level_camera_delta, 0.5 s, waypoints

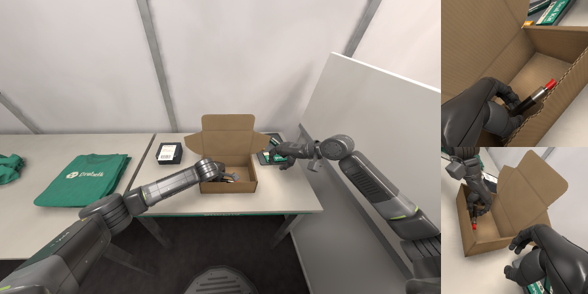R 238 472 404, -13 99 11, -72 -17 68, 30, tips 15 25 124, 23 69 125, 6 69 126, -10 40 66, -22 39 59. L -3 603 420, 0 100 1, -29 1 -96, 13, tips 15 -32 124, 24 -60 125, 7 -59 126, -10 -43 56, -22 -42 51. Base. Camera 644, 0 68 73, 100 0 0

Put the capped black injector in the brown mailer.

R501500499500500500501t500500501i500500500m500500500r500500499l500500500 L501521498500499501488t503476491i498512496m498512494r500501500l500500500 B500500500
